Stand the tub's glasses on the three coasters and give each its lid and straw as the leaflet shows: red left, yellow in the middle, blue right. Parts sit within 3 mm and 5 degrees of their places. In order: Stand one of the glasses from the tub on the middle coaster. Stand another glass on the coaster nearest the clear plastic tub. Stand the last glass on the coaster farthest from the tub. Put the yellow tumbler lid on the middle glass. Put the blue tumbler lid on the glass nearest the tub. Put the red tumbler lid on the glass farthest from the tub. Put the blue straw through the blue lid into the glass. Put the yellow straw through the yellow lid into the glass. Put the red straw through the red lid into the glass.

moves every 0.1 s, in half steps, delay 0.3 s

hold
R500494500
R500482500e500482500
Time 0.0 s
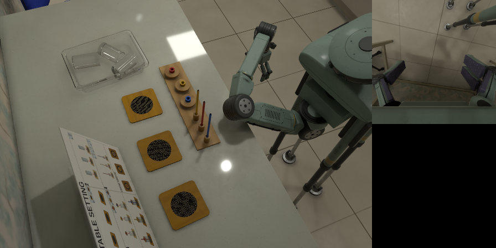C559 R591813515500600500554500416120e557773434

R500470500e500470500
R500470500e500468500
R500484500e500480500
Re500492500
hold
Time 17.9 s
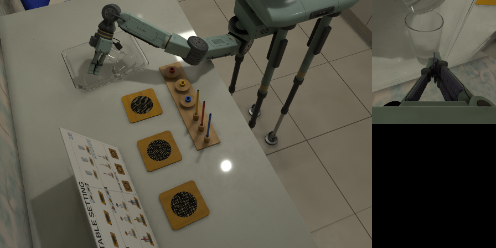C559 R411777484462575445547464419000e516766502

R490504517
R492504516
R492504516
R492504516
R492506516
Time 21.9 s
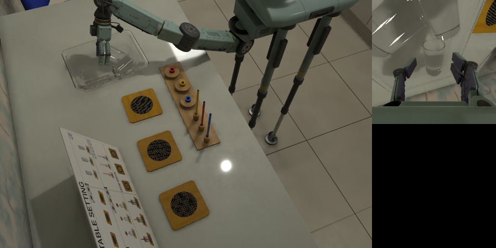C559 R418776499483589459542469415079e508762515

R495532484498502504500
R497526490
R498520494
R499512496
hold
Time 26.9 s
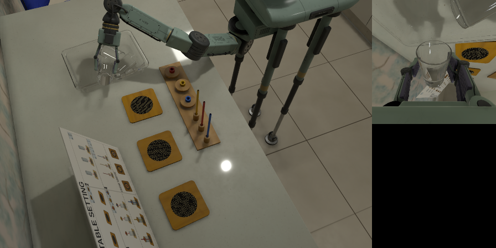C559 R427767478482573434596528505060e518762504

R521500472501472524500
R523500471499470526500
R525498469501472524500
R525500469501472524500
R525500467499472526500
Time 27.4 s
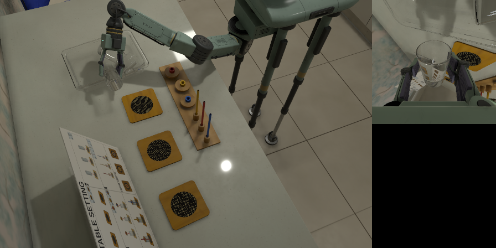C559 R432767471485569429582548530060e522763499

R525500467499472526500e515512479
R525498467499472526500e515514479
R524500465499472526500
R525498467497472527500
R527500465497472527500
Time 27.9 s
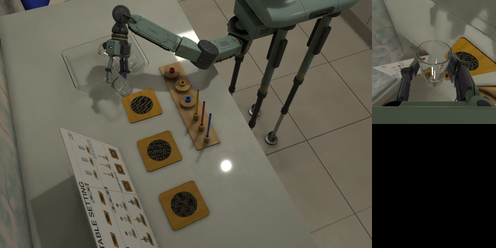C559 R439767463488566426558565548060e527765493

R526500464497474527500
R526500464499474526500
R527498463497474527500
R527498463497474527500
R527498463496474528500
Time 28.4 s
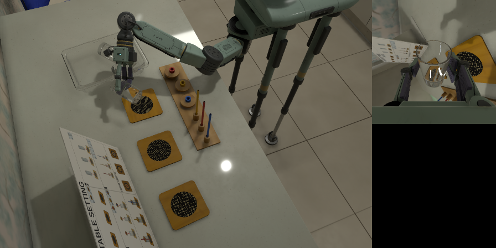C559 R446767454492562422527577558060e532767488

R527498463497474527500
R529498461496474528500
R528498460496474528500
R526500461496476528500
R526500461496476528500
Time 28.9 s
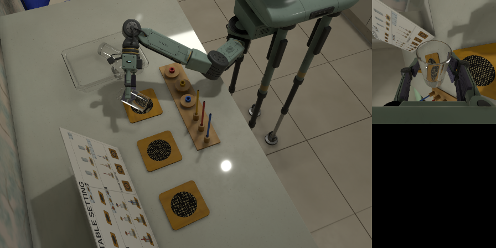C559 R452767445495559419495581559060e537770484

R526498461494476529500e525502489
R527498463495476531500e525498489
R527498463497478530500
R528498460497478530500
R526498461494476529500
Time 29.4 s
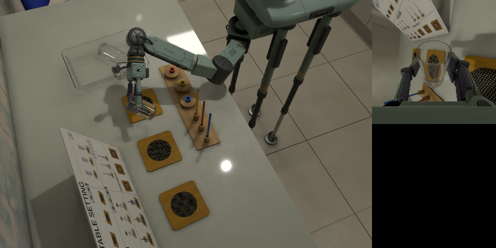C559 R460766434499555416461577551060e542772480

R526500461494476529500e520500493
R524500462494478529500e521494495
R526498464494478529500
R524500462493478530500
R524502462493478530500
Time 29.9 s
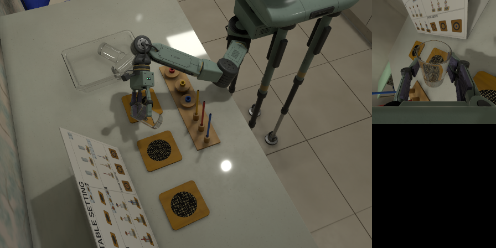C559 R467766423503551414429562534060e547774478

R524502465493478530500e518496497
R522502466494478532500e519492499
R521502467494480532500e514502495
R519504469493480530500e508516491
R517506473493480530500e508508494
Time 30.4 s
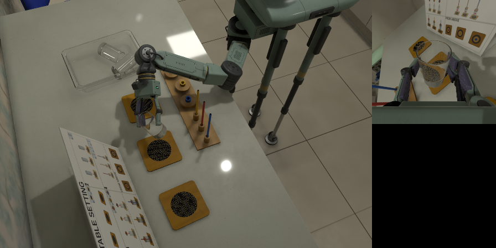C559 R473766414507548412411543517060e551775476

R515506477491480529500e512498499
R513508481493482528500e509500498
R510512483494486522500e508506497
R509516486496490518500e511506495
R505512494e508502497
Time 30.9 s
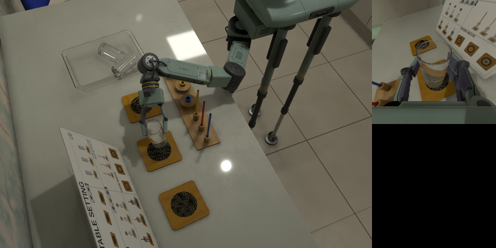C559 R479768405511544411401513494060e554775475

R502504499
R500500500500500500500
hold
R500502500
R500512500
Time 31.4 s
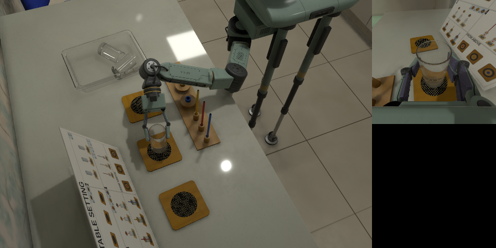C559 R481770402513542410401500486060e556776474

R500522500
R499526498
R500524500
R500520500
R500514500e503494500
R500508500
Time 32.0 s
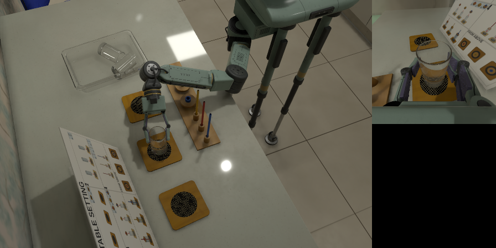C559 R481774402513542410401500486060e557778473

hold
hold
R500502500500500500521
hold
hold
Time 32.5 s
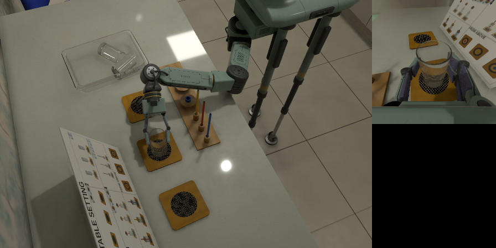C559 R481777402512542410401500486060e558778473

hold
hold
hold
R500498503
R497484517
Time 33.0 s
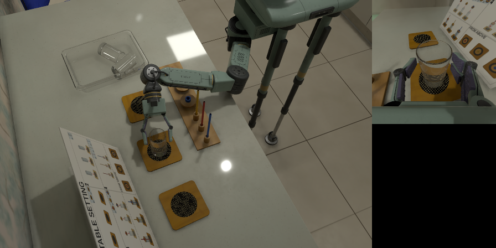C559 R481778402512542410401500486081e558779473

R495470534501500502500
R494456549506500505500
R497452560512500509500
R499460563519500516500
R499476560525502521500
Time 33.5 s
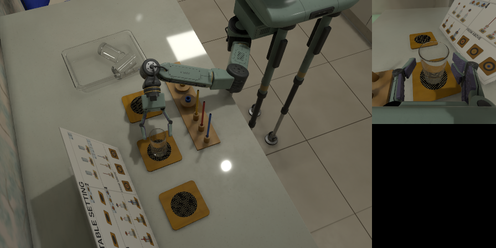C559 R480773407512542410401499486081e558777473

R499488560531502525500
R501494562532502524500
R499498563535502521500
R497502564534500520500e504486505
R494504569534498520500e510472510
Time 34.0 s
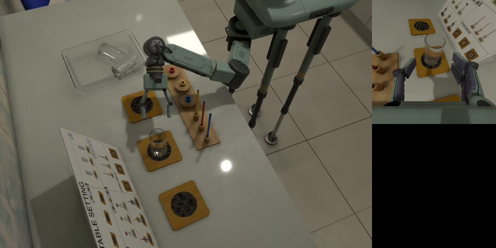C559 R480766423501561421402484486081e557772475

R492502573536498518500e514468512
R489504573536498516500e505476511
R486506575536496516497e500480510
R481506579536494516500e498480511
R478504581538492514500e490486510
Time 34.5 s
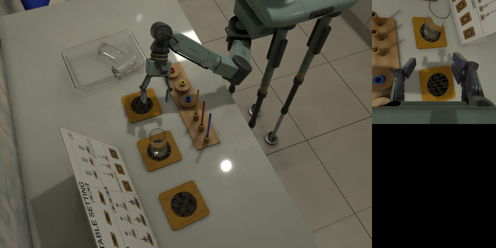C559 R478766442488581443406472480081e559768477

R473504585537490513500
R468506585535488511500
R462506590535486511500
R459504592536484508500e468492514
R453504594534482505500e470480520
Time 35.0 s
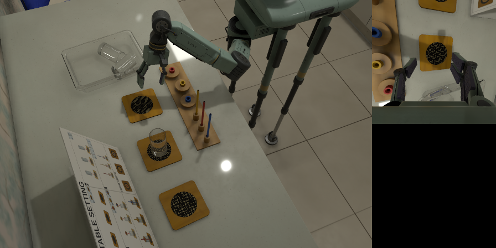C559 R472767463480593470412469464078e557765479

R448504598532478506500
R441504595531476505500
R438504591528476504500
R430504591525474504500
R430504587522472503500
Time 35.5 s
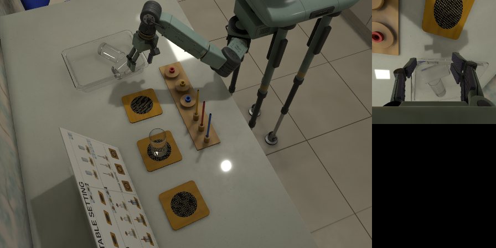C559 R460768488476597495423477441078e548763483

R430508577516474501500
R431514568508478501500
R441522551498484501500
R452526533496490501500
R473518515496496501500
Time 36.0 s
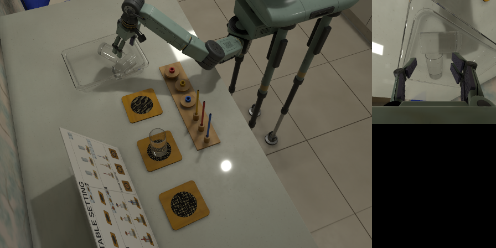C559 R441770511474596507440490421078e532762491

R491508504
hold
R500498500
hold
R500504500
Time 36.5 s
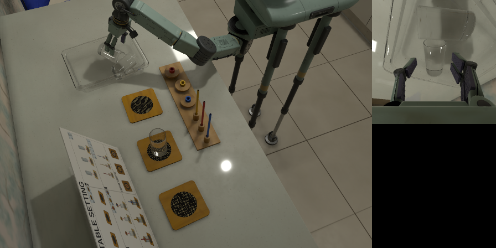C559 R433774517473596503445488417078e524762497

R496520501494500502500e497516492
R491540502490500503500e499518488
R488550501487500502500e502516489
R489546498487498502500e502514489
R490540497491498502500e500514490
R492536496494500502500
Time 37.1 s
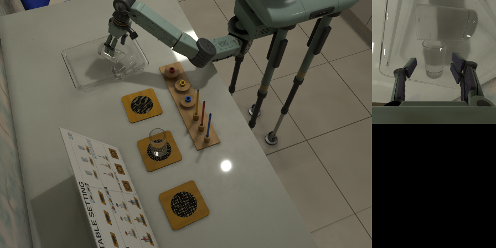C559 R432777517472596501445485418078e524764496

R494528495
R496520498
R497512500
hold
hold
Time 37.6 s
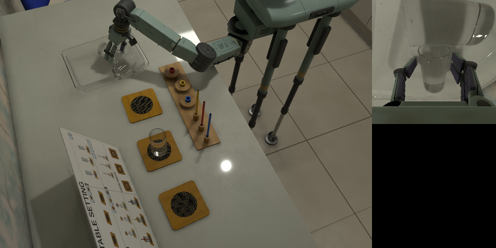C559 R429788517471595492446477419078e524768493

R500500500500500500460
R500500500499500498460
R500500500499500498460
R501500502500500500460
R500500500501500502460
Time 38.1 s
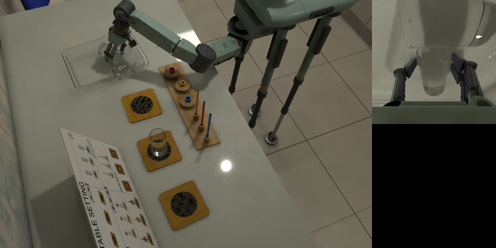C559 R429790516471595492446477419078e524768493

R500500500500500500460
R500500500500500500490
R500500500500500500490
R500500500500500500490
hold
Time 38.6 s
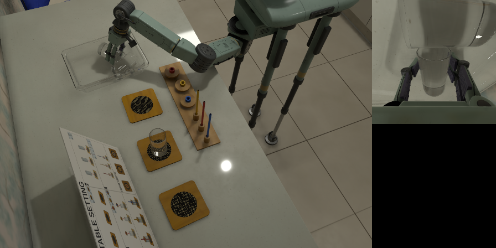C559 R429790516471595492446477419059e524768493

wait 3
R500482500
R499466498498502501500
R498450497490508503500
R497446492481516504500
R498446487475518503500
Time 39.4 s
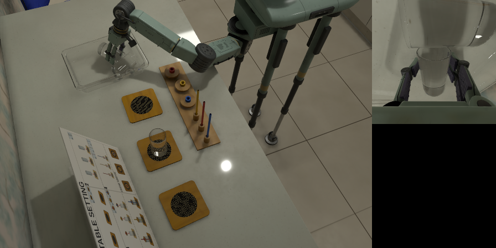C559 R429789516471595492446477419059e524768493

R500448480474518502500
R502452476476518501500
R505460476478516501500
R505468476481514501500e504492502
R504474482484512499500e494508499
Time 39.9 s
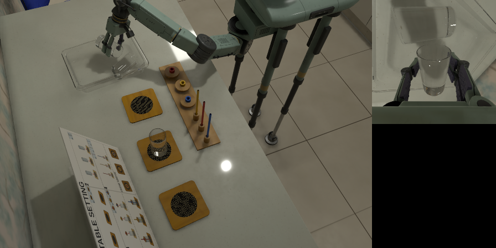C559 R428775514468593480437464432059e524760499

R502486489490506500500
hold
hold
hold
R503490490492506499500
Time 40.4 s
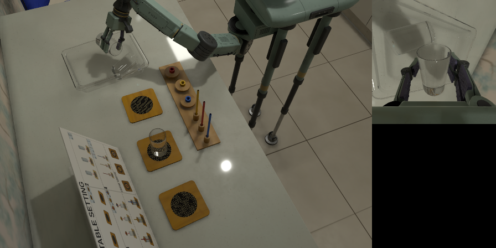C559 R429767509465589470429454446059e525758500

R507478480483512497500
R514470468476516498500
R516470458470518497500e521496487
R520470450468520496500e520506480
R523472446468520494500e529500479
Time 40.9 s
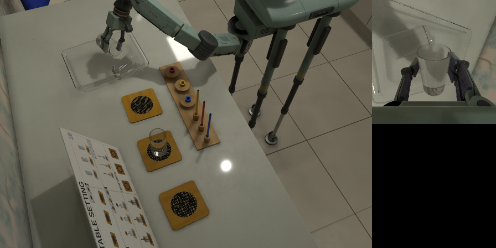C559 R430765506464587466427451452059e526757500

R526474444468518494500e533498478
R527476443467518492500e530508473
R529482441467516492500e533510471
R531486440467516492500e543502471
R531488445467516489500e546506471
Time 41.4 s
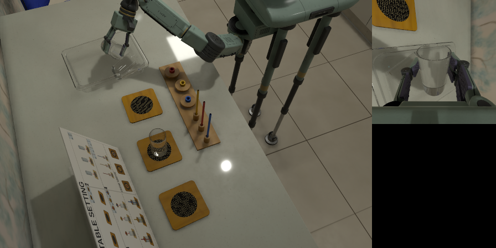C559 R436758493460577449419445481059e533756495

R531492445467516489500e538520467
R531500445467514489500e542522466
R533504444467514489500e552516469
R534506448466514488500e552518469
R533510451466512488500e544534465
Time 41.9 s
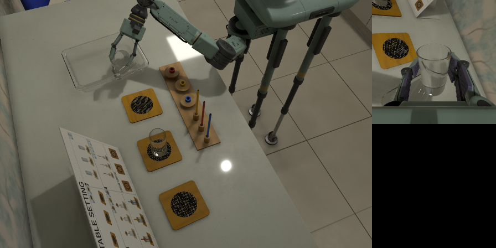C559 R444754478457562434413451510059e543759487

R531516455468512486500e546534468
R533524454468510486500
R531526457466510488500
R529532461465508486500
R525536469468508486500
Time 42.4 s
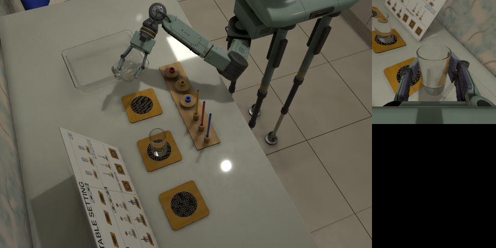C559 R453757465454545423411469534059e556766479

R519538476471506487500
R515538484475504489500
R508534491481502491500
R505520496489502495500
R502506499
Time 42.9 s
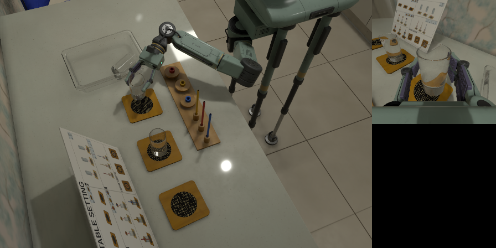C559 R460765455453526416412492547059e571770475

hold
hold
R500512500
R500524500
R500528500
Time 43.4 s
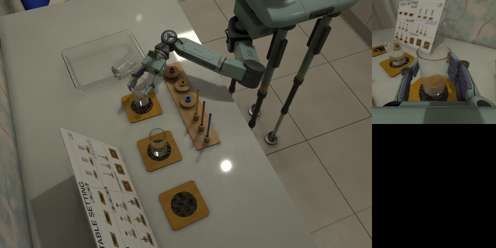C559 R461770454452520414413500549059e574771474

R500526500
R500520500499500498500
R500514500
R500508500
hold
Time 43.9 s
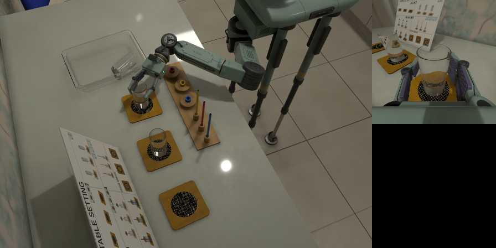C559 R461775454452520414413500549059e574773473

R500502500
hold
R500502500500500500521
hold
hold
hold
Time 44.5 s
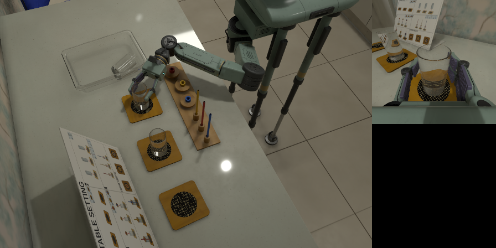C559 R461777454452520414413500549059e574774473

hold
hold
R501498502
R509488516
R516476533
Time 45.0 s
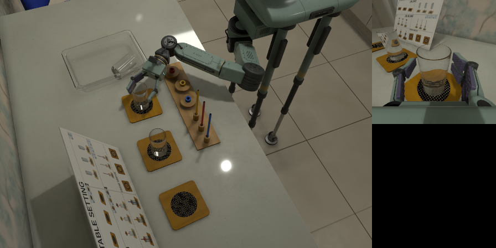C559 R461777454452520414413500549080e574774473

R521460549502504499500
R520452555502510496500
R512462543499514486500e508496501
R501478524497518475500e502508496
R493488515496520471500e506502498
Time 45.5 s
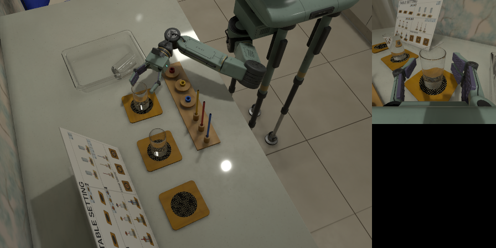C559 R465771462450520416414501551080e575771474

R492488513493522470500e503506498
R492488516491524472500e495518494
R489492515491524472500e498510497
R489494513490522473500e504494502
R491492514490524473500
